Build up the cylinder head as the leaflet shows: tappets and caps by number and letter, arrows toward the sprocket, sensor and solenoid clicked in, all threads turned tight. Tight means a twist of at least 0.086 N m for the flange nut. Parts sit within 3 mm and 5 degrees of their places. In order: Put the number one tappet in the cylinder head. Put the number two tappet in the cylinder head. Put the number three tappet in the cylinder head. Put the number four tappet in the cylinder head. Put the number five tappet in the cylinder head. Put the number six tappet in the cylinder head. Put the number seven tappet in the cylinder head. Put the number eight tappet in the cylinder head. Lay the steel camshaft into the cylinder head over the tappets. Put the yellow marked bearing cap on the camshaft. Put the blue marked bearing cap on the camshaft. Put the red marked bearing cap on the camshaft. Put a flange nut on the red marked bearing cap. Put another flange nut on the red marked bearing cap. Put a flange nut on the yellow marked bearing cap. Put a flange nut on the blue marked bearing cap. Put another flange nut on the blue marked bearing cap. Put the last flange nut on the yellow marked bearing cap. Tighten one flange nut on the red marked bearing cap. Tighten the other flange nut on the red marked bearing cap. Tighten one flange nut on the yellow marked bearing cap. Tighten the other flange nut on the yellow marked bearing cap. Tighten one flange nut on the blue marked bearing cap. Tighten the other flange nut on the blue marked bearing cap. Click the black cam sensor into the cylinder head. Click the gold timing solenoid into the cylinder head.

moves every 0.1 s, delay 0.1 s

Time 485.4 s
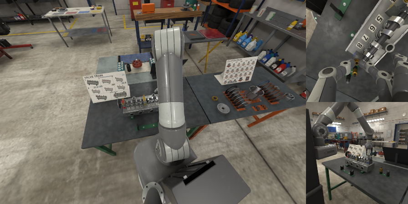C554 R531687404500600500439500579008t500483675i530605671m500514677r470605672e513543342 E474555

R501500501500556500500r500495502
R501500500500556500500i500497501r500495502
R501500500500557500500i500497501r500495502
R501500500500557500500
R501500500500556500500i500496501r500497501
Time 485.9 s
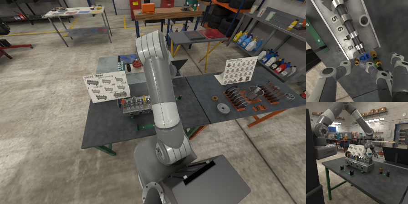C554 R531687404500600500543500590008t500483675i530598675m500514677r470597675e500547343 E474555

R501500499500556500500e471514501
R501500499500557500500
R500500500500556499500
R500500499500556500500
R501500499500557500500
